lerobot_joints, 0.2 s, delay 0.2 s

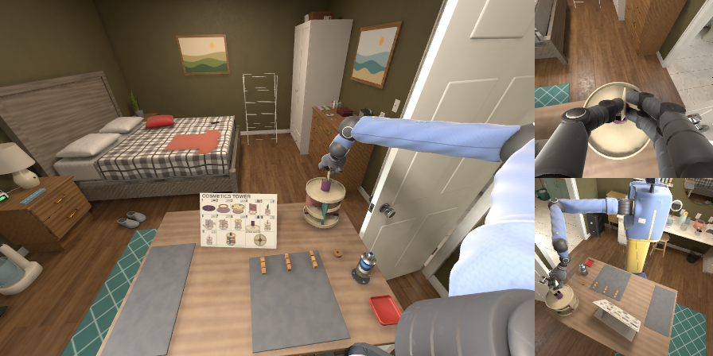R joints 110 77 -117 105 -64 -35 -124, 770 -738 370, 50 -41 -76, -58 -81 5, 0, tips 0 -10 176, 15 10 178, -15 10 177. Torso joints 880. Head -26 34. Camera 122 -70 916, 75 -35 -56, -43 -90 -2
{"j1.pos": 110.4, "j2.pos": 77.1, "j3.pos": -116.9, "j4.pos": 105.2, "j5.pos": -64.3, "j6.pos": -34.6, "j7.pos": -124.0, "grip.pos": 0, "thumb_x.pos": 0.0, "thumb_y.pos": -10.4, "thumb_z.pos": 175.9, "index_x.pos": 15.2, "index_y.pos": 10.2, "index_z.pos": 177.5, "middle_x.pos": -15.2, "middle_y.pos": 10.4, "middle_z.pos": 177.3, "t1.pos": 879.7, "pan.pos": -25.6, "tilt.pos": 34.2}

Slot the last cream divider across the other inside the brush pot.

{"j1.pos": 109.5, "j2.pos": 76.9, "j3.pos": -117.0, "j4.pos": 104.8, "j5.pos": -63.1, "j6.pos": -34.8, "j7.pos": -124.5, "grip.pos": 0, "thumb_x.pos": 0.0, "thumb_y.pos": -4.4, "thumb_z.pos": 173.1, "index_x.pos": 15.2, "index_y.pos": 5.2, "index_z.pos": 175.5, "middle_x.pos": -15.2, "middle_y.pos": 4.9, "middle_z.pos": 175.2, "t1.pos": 879.7, "pan.pos": -25.5, "tilt.pos": 34.2}
